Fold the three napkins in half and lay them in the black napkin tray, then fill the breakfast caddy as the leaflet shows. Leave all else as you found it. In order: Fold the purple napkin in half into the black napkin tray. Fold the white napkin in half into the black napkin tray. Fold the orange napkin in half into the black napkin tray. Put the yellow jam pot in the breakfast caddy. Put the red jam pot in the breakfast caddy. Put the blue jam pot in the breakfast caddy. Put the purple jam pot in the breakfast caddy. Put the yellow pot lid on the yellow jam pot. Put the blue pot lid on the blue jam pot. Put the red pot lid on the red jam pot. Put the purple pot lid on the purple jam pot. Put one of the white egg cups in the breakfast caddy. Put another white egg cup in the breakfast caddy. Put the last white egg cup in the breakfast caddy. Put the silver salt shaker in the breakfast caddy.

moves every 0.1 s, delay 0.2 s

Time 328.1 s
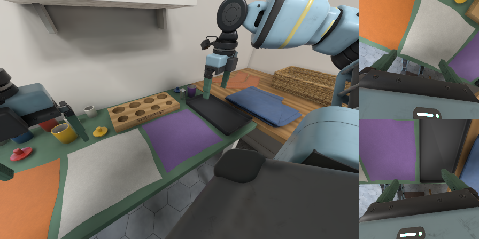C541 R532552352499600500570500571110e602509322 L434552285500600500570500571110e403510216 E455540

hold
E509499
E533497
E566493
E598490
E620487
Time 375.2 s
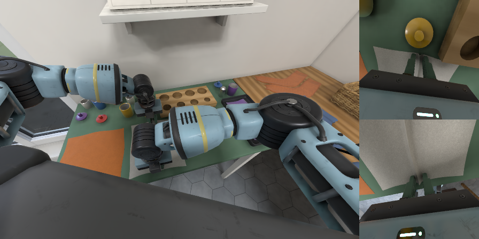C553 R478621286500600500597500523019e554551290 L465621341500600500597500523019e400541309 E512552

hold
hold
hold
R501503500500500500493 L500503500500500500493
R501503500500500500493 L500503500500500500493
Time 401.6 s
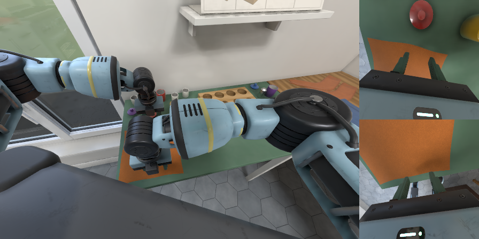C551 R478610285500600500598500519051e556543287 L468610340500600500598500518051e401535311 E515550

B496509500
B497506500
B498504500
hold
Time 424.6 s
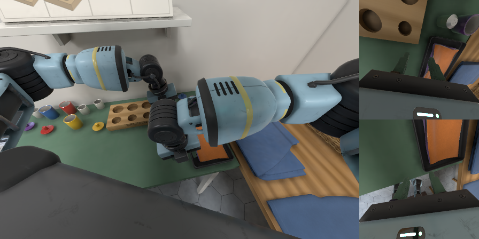C551 R507600293523597507595477519051e567529285 L487600346522597507595477519051e406536313 E515550

R539500512505504503500 L481502499505504503500
R539500512506504503503 L481502499506503503504
R539501511506503503500 L482503498506503503500
R539500511506503502500 L482501498506504503500
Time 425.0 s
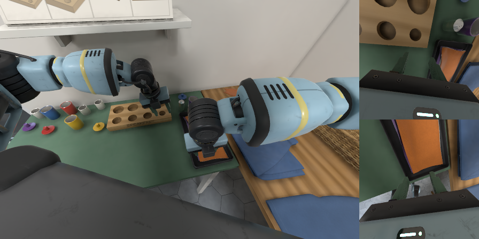C551 R524601298518597515597480511056e586528280 L479601346519597515597480511057e399535310 E515550

R539500511505504502500 L482501498505504503500
R538500512505504503503 L481501499505503503503
R539500512506504503500e532500475 L481502499505503504500
R540500512506503503500 L481502498506504504500e486499491
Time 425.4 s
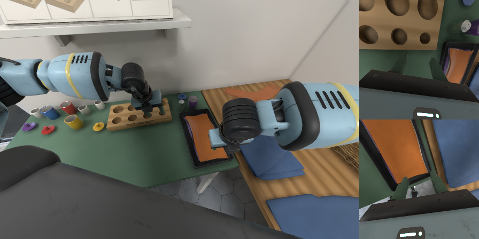C551 R541600304515596522599484505059e603529272 L471602345515596522598483505060e392535307 E515550

R539500512506503503500 L482501498506504503500e486498490
R539500511506504502504 L482500499506503503503
R539500511505504502500 L482502498505503503500
R539500512505504503500 L481502498505503503500
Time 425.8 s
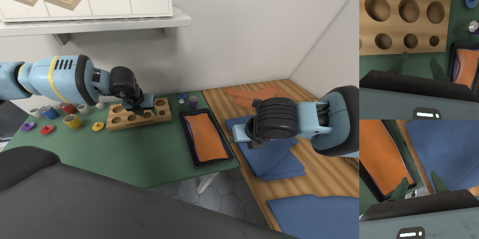C551 R559600309511595530599489498063e618529259 L462602344512595530599488498063e386535302 E515550

R539500512506503503500 L482501499506503503500
R539500512506503503503 L482502498506504503503
R540500512506504503500e516504472 L482502498505504503500
R539500511506504502500e512503476 L482501499505503503500
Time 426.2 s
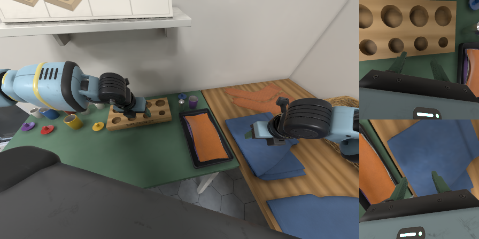C551 R576600314509592538599493492066e628532246 L454602343509592538599493492066e379536297 E515550

R539499512506504502500e510504478 L482501499506503503500
R537499511505503503500 L482501499505503503500
R522500506503502502500 L489501499503502502500
R507501502 L497501499501501501503
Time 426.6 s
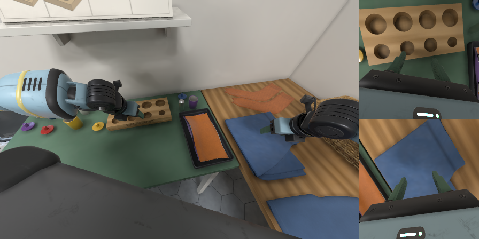C551 R593599319508589545599499486066e634534235 L446603343508589545599498486066e373537291 E515550

L500500500
hold
hold
hold
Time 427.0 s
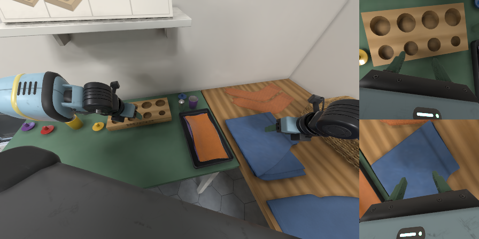C551 R597600320507588546599500485066e635535232 L444603342507588546599500485069e371538289 E515550

hold
B500501501
B502504507
B506510518
B511518531
B514525542
